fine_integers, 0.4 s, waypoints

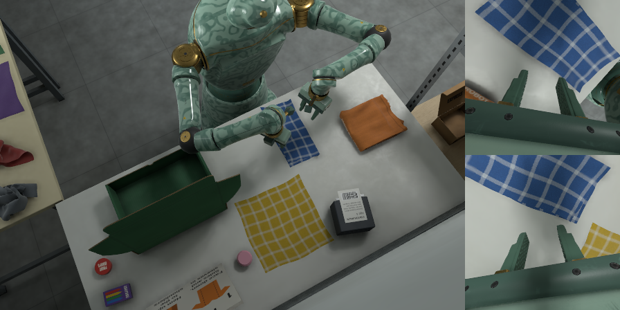R 538 -84 897, 1 14 -99, 85 52 8, 46. L 486 86 889, 0 -15 -99, -94 -35 5, 46. Base. Camera 1005 -433 2210, -35 13 -93, 46 89 -5
53770,-8357,89749,-15014,-26789,-1960,4595,48557,8578,88861,24794,-17188,1329,4585,0,0,0

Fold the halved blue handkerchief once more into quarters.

50273,-5471,86981,-20185,-22489,-2155,4595,49113,6725,86649,21836,-20667,1832,4585,0,-2,1
